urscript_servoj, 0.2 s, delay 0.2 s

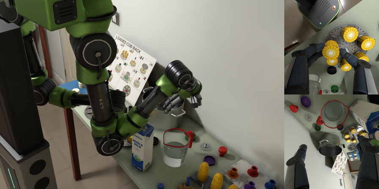R joints 26 -1 138 13 -94 -163, 445 -322 1167, 18 29 -94, -86 50 -1, 126, tips 0 -75 145, 12 74 147, -12 74 147. L joints -60 0 100 -41 -106 -87, 320 -62 948, 0 0 -100, 74 67 0, 35, tips 0 26 145, 12 -26 146, -12 -26 147. Torso joints 785. Base. Camera -398 -859 1902, 61 55 -57, 69 -72 3
servoj([0.4617, -0.0174, 2.4113, 0.2245, -1.6384, -2.8427]) # right
rq_move(0) # right
set_thumb([0.000, -0.075, 0.145]) # right
set_index([0.012, 0.074, 0.147]) # right
set_middle([-0.012, 0.074, 0.147]) # right
servoj([-1.0549, -0.0071, 1.7463, -0.7073, -1.8425, -1.5150]) # left
rq_move(184) # left
set_thumb([0.000, 0.026, 0.145]) # left
set_index([0.012, -0.026, 0.146]) # left
set_middle([-0.012, -0.026, 0.147]) # left
set_torso([0.785])
set_base([0.000, 0.000, 0.0000])

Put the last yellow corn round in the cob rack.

set_thumb([0.000, -0.076, 0.146]) # right
servoj([-1.0530, -0.0101, 1.6964, -0.6985, -1.8009, -1.4808]) # left
rq_move(214) # left
set_thumb([0.000, 0.014, 0.141]) # left
set_index([0.012, -0.016, 0.143]) # left
set_middle([-0.012, -0.016, 0.144]) # left
set_base([0.000, 0.000, 0.0002])
